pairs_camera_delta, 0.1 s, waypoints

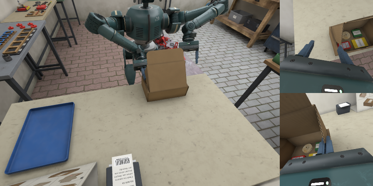R 35 -90 786, 20 88 -43, -98 15 -15, 2. L 297 -188 816, 2 100 -1, -97 2 26, 78. Base. Camera 618, 1 -68 -73

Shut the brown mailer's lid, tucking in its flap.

R: position x=+0 y=+0 z=+0 rotation rx=+0.1 ry=+0.2 rz=+0.0 grip=-2 | L: position x=+10 y=-20 z=-22 rotation rx=+7.7 ry=+19.4 rz=+6.5 | base forward=+0 left=+0 turn_left=+0.0
